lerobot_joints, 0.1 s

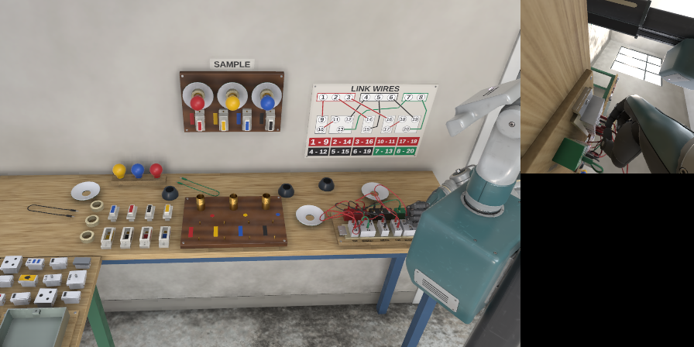R joints 78 96 -126 107 -9 56 -28, 326 -273 916, 72 57 -40, -63 78 0, 0, tips 17 39 106, 19 52 107, 7 45 62, -10 43 56, -22 42 51. Torso joints 751. Base. Camera -173 772 1916, 59 -51 -63, -63 -77 3
{"j1.pos": 78.3, "j2.pos": 95.5, "j3.pos": -126.2, "j4.pos": 106.6, "j5.pos": -8.8, "j6.pos": 56.1, "j7.pos": -28.3, "grip.pos": 0, "thumb_x.pos": 16.8, "thumb_y.pos": 39.0, "thumb_z.pos": 105.7, "index_x.pos": 19.2, "index_y.pos": 52.4, "index_z.pos": 107.2, "middle_x.pos": 6.6, "middle_y.pos": 44.7, "middle_z.pos": 62.4, "ring_x.pos": -10.5, "ring_y.pos": 43.1, "ring_z.pos": 55.7, "little_x.pos": -22.0, "little_y.pos": 42.1, "little_z.pos": 51.0, "t1.pos": 751.5, "forward.pos": 0.0, "left.pos": 0.0, "turn_left.pos": 0.0}

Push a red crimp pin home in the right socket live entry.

{"j1.pos": 78.1, "j2.pos": 95.0, "j3.pos": -126.5, "j4.pos": 106.2, "j5.pos": -8.3, "j6.pos": 56.0, "j7.pos": -29.0, "grip.pos": 0, "thumb_x.pos": 22.1, "thumb_y.pos": 64.3, "thumb_z.pos": 86.1, "index_x.pos": 25.2, "index_y.pos": 28.3, "index_z.pos": 86.9, "middle_x.pos": 6.6, "middle_y.pos": 44.8, "middle_z.pos": 62.3, "ring_x.pos": -10.7, "ring_y.pos": 43.4, "ring_z.pos": 55.5, "little_x.pos": -21.4, "little_y.pos": 41.4, "little_z.pos": 51.1, "t1.pos": 751.5, "forward.pos": 0.2, "left.pos": 0.1, "turn_left.pos": 0.0}
